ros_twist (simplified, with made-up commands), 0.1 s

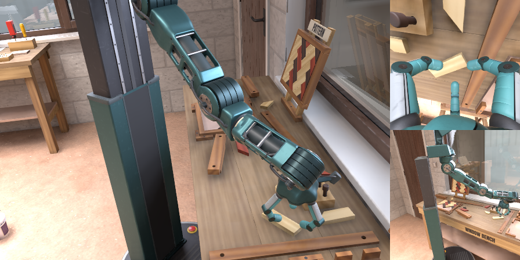R 525 -79 839, -14 7 -99, 31 -94 -11, 52, tips 0 -34 139, 30 17 139, -29 17 138. Base. Camera 796 -717 1479, -57 66 -48, 78 61 -10

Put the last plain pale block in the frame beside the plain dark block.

twist: {linear: {x: 0.000, y: 0.000, z: 0.000}, angular: {x: 0.00, y: 0.00, z: 0.00}}
gripper: {position: 0.052}
thumb: {thumb_x: 0.000, thumb_y: 0.000, thumb_z: 0.000}
index: {index_x: 0.000, index_y: 0.000, index_z: 0.000}
middle: {middle_x: 0.000, middle_y: 0.000, middle_z: 0.000}
cmd_vel: {linear: {x: 0.000, y: 0.000}, angular: {z: 0.00}}
